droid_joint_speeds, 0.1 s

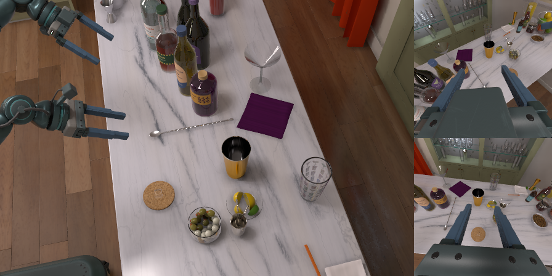R joints -38 2 9 -42 -48 -127, 572 88 406, 83 2 -56, 2 -100 1, 49. L joints 41 2 27 54 -74 -79, 546 356 404, 72 -41 -56, -49 -87 0, 80. Torso joints 959. Camera 691 -594 1343, 7 54 -84, 98 -20 -5

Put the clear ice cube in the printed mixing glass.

[-0.01, 0.001, 0.001, -0.03, 0.01, 0.02, 0.38, 0.00, 0.000, -0.001, -0.01, 0.00, 0.00, 0.00, -0.036]
